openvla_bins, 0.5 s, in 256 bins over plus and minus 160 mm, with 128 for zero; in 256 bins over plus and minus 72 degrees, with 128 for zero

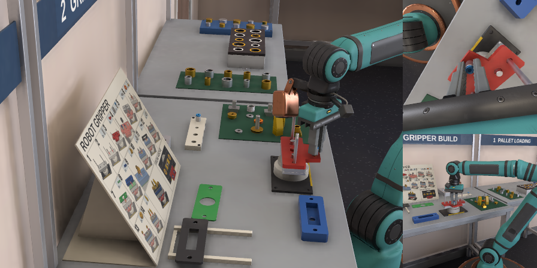R 280 35 1579, -3 90 43, -71 29 -65, 14. Camera 798, 3 -90 -43

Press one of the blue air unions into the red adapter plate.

128 130 129 128 126 131 0
